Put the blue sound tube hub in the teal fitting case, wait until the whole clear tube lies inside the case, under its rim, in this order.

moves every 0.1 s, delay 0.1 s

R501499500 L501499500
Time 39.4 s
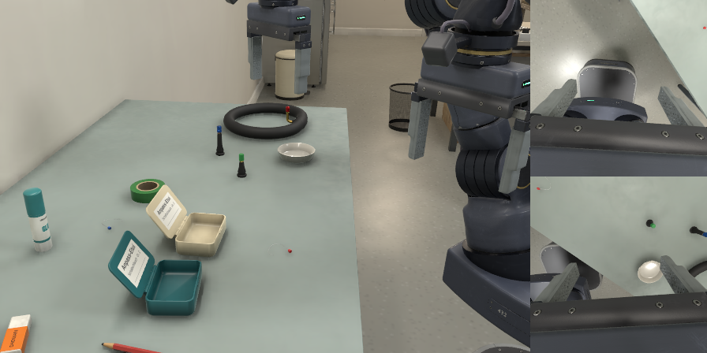C525 R506556467500600500438500579110e577522488 L557561388500600500438500579110e633525385

R501497500 L501497500
R502492500e500493500 L502492500e500493500
R502484500e500484500 L502485500e501484500
R502477500e499479500 L502478500e500479500
R501473500e498480498 L501474500e497480500
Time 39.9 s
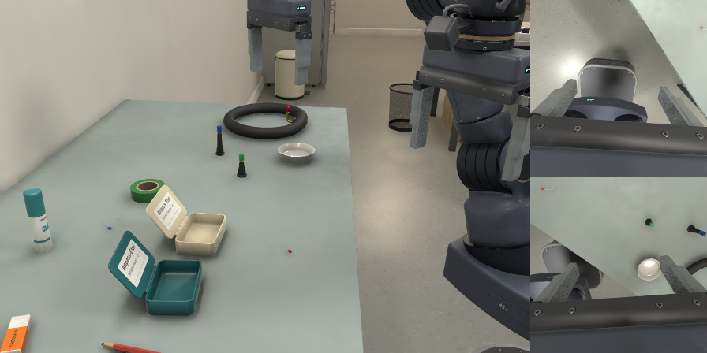C525 R506551468500600500438500579110e577519488 L558557388500600500438500579110e632522385

R501474500e498480498 L501474500e497481500
R501478499e499480499 L501478500e499480500
R501479499e499480500 L501479500e500479500
R502479500e500479500 L502479500e500479500
R502479500e500479500 L502479500e500480500
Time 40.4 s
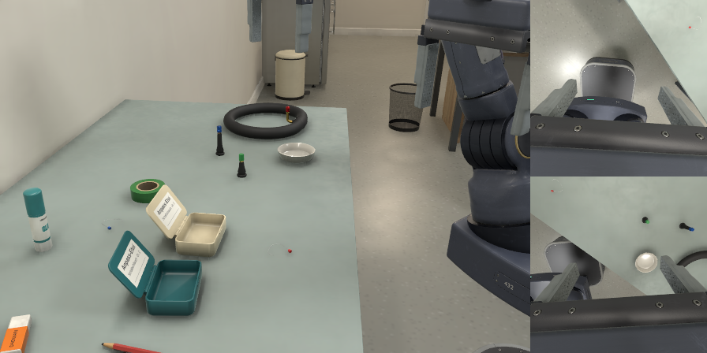C525 R506539467500600500438500579110e577507488 L557544388500600500438500579110e632511385

R502478500e500479500 L502479499e500479500
R501478500e499480499 L501479499e499480500
R501479500e500479499 L501479500e499480500
R501484500e501479501 L502483500e501479499
R502490500e502485502 L502491500e502484499
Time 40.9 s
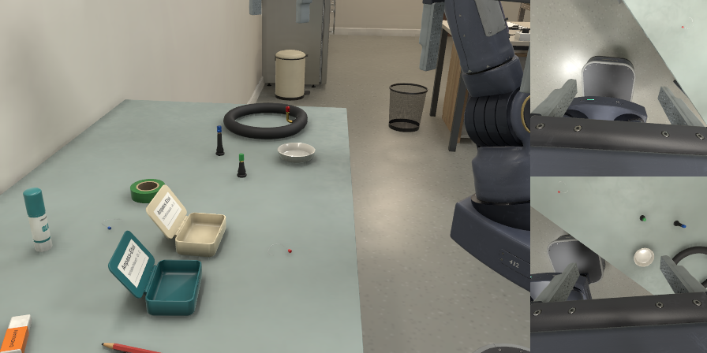C525 R506528467500600500438500579110e577496488 L557533388500600500438500579110e632499385

hold
L501499500
hold
hold
hold
R494501494499504502489
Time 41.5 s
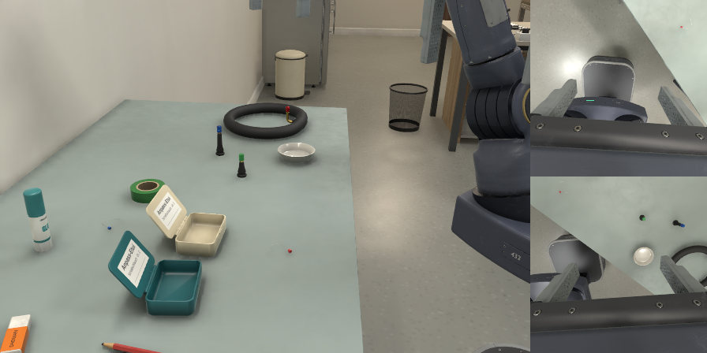C525 R506526468500600500438500579110e577492488 L557532388500600500438500579110e632495385

R485505489498507503477
R477510483498510504500
R471513478497512505466
R466518474497513505500
R463521473497513505482
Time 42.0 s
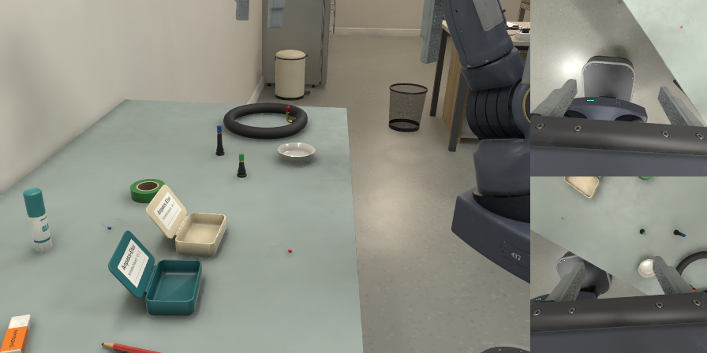C525 R496531460494600497451500587083e571495484 L557531388500600500438500579110e632495385

R462525472498513506500
R464526473498512506489
R465528473498512506500
R466529475498513506488
R466531476498513506500
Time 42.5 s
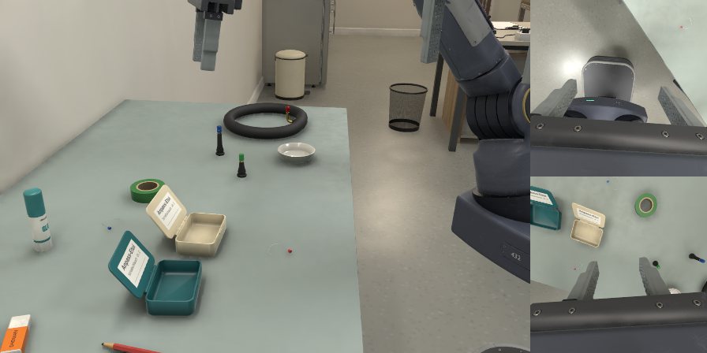C525 R475545446484599496473500596054e557503472 L557531388500600500438500579110e633495385

R466534477499513507489
R467536478500513507500
R470536480500513506489
R472539483500513506500
R473540485500513507497
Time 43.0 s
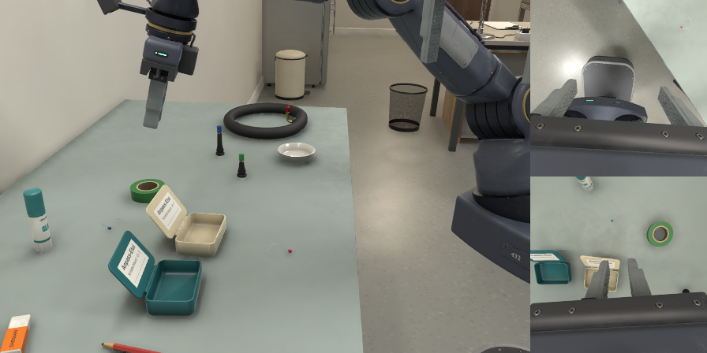C525 R456564433473596499497500600020e545517460 L557531388500600500438500579110e633495385

R477539489500513507500
R481537493500513507500
R487529497501512506500
R492522500501512506500
R495515500501510505500
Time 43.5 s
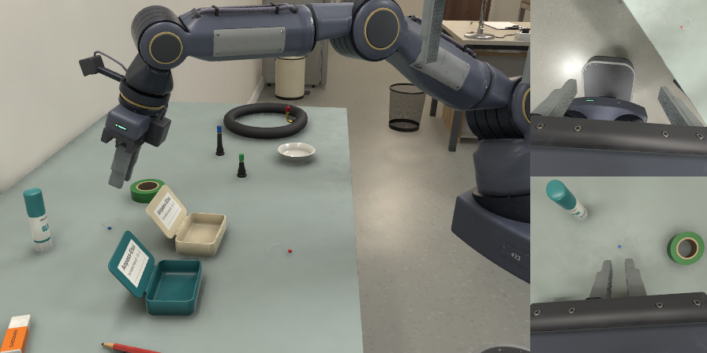C525 R444585428464593508521500598017e539530452 L557531388500600500438500579110e633495385

R498509501501507504500
R500504501
hold
R502498500500500500500
hold
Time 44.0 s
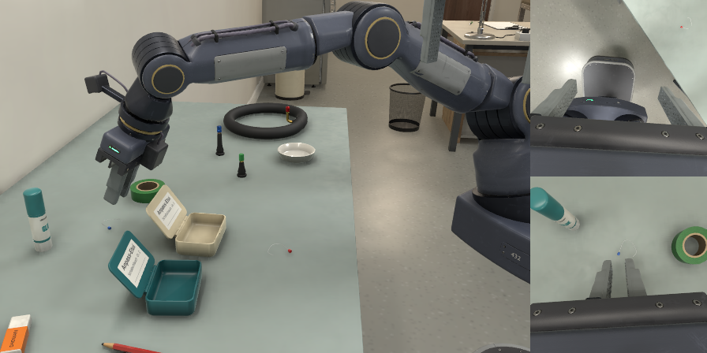C525 R443590429460591513532500595017e539531449 L557531388500600500438500579110e633495385

hold
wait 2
R502498500
R503498500
hold
hold
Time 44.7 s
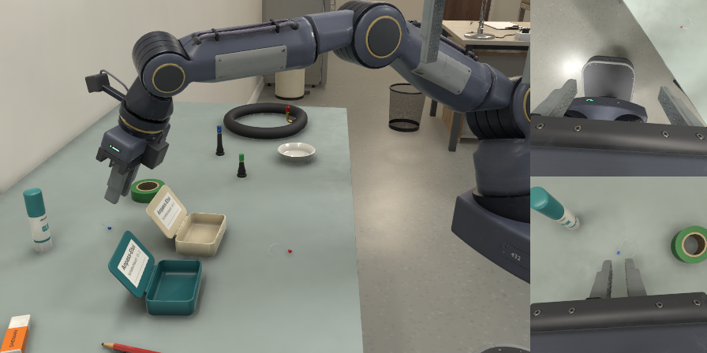C525 R443590429460591513532500595017e540531449 L557531388500600500438500579110e633495385

hold
R498503501
R494508502
R491513503
R491516503
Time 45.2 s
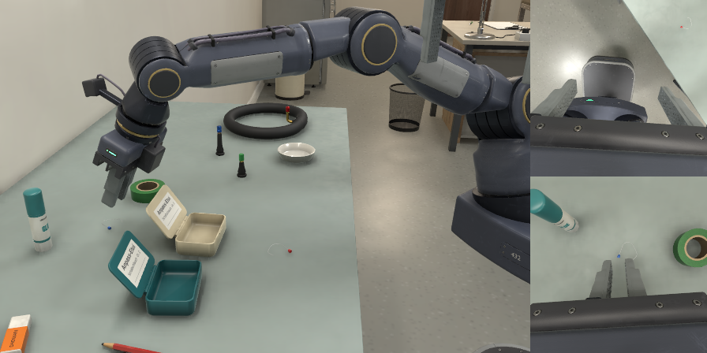C525 R441593429460591513532500595017e538534449 L557531388500600500438500579110e633495385

R493518503
R495518503
R496515502
R498513501
R499509501
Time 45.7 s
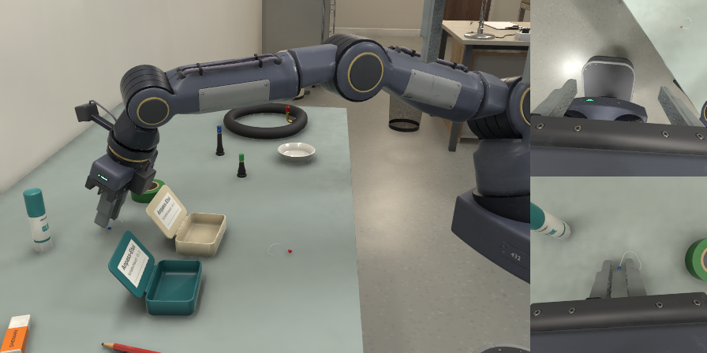C525 R437602430460591513532500595017e534544449 L557531388500600500438500579110e633495385

R500505501
R501502500
hold
R502500500500499500483
hold
hold
